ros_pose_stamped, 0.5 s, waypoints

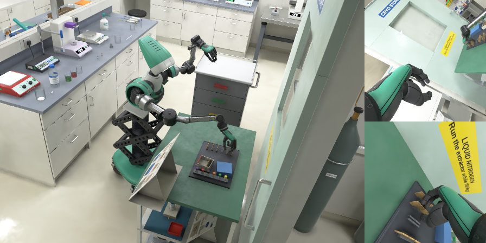R 767 -226 38, 3 -40 -92, 100 8 0, 20, tips 15 29 124, 24 65 125, 6 64 125, -10 40 66, -21 39 59. L 424 331 382, 60 6 -80, -70 53 -48, 20, tips 15 -29 124, 24 -65 125, 7 -64 125, -10 -40 67, -22 -39 60. Base. Camera 990 -1858 1386, -27 77 -58, 92 39 9
right_pose: {position: {x: 0.7665, y: -0.2263, z: 0.0383}, orientation: {x: 0.662, y: 0.721, z: -0.139, w: 0.150}}
right_gripper: {position: 0.0198}
right_thumb: {thumb_x: 0.0151, thumb_y: 0.0293, thumb_z: 0.1242}
right_index: {index_x: 0.0239, index_y: 0.0646, index_z: 0.1251}
right_middle: {middle_x: 0.0059, middle_y: 0.0636, middle_z: 0.1251}
right_ring: {ring_x: -0.0098, ring_y: 0.0403, ring_z: 0.0659}
right_little: {little_x: -0.0209, little_y: 0.0387, little_z: 0.0592}
left_pose: {position: {x: 0.4243, y: 0.3309, z: 0.3818}, orientation: {x: -0.467, y: 0.826, z: -0.129, w: 0.289}}
left_gripper: {position: 0.0203}
left_thumb: {thumb_x: 0.0152, thumb_y: -0.0289, thumb_z: 0.1245}
left_index: {index_x: 0.0238, index_y: -0.0646, index_z: 0.1249}
left_middle: {middle_x: 0.0066, middle_y: -0.0639, middle_z: 0.1254}
left_ring: {ring_x: -0.0099, ring_y: -0.0400, ring_z: 0.0666}
left_little: {little_x: -0.0215, little_y: -0.0386, little_z: 0.0599}
base: {forward: 0.0000, left: 0.0000, turn_left: 0.000}

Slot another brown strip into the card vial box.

right_pose: {position: {x: 0.7663, y: -0.2267, z: 0.0359}, orientation: {x: 0.662, y: 0.721, z: -0.140, w: 0.148}}
right_gripper: {position: 0.0115}
right_thumb: {thumb_x: 0.0151, thumb_y: 0.0343, thumb_z: 0.1242}
right_index: {index_x: 0.0239, index_y: 0.0606, index_z: 0.1250}
right_middle: {middle_x: 0.0059, middle_y: 0.0593, middle_z: 0.1250}
right_ring: {ring_x: -0.0099, ring_y: 0.0403, ring_z: 0.0661}
right_little: {little_x: -0.0206, little_y: 0.0388, little_z: 0.0592}
left_pose: {position: {x: 0.4245, y: 0.3307, z: 0.3817}, orientation: {x: -0.467, y: 0.826, z: -0.128, w: 0.289}}
left_gripper: {position: 0.0199}
left_thumb: {thumb_x: 0.0152, thumb_y: -0.0297, thumb_z: 0.1240}
left_index: {index_x: 0.0239, index_y: -0.0644, index_z: 0.1247}
left_middle: {middle_x: 0.0066, middle_y: -0.0641, middle_z: 0.1255}
left_ring: {ring_x: -0.0108, ring_y: -0.0402, ring_z: 0.0661}
left_little: {little_x: -0.0213, little_y: -0.0386, little_z: 0.0599}
base: {forward: -0.0001, left: 0.0000, turn_left: 0.000}
